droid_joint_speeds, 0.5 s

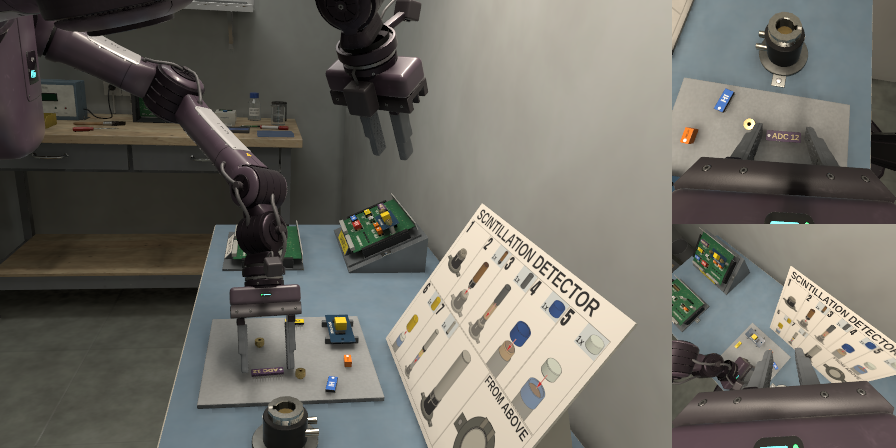R joints 99 62 -83 105 -74 1 -77, 568 -233 1191, 43 26 -87, 52 -86 0, 31. L joints 65 5 -107 67 -40 3 -131, 428 -136 832, -8 -48 -87, -98 18 0, 60. Torso joints 844. Base. Camera 226 -865 1321, 37 87 -32, 93 -38 4

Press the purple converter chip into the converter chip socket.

[0.00, 0.00, 0.00, 0.00, 0.00, 0.00, 0.00, 0.72, -0.01, -0.01, -0.01, -0.02, 0.00, 0.01, -0.01, 0.82, 0.000, 0.000, 0.000, 0.000]
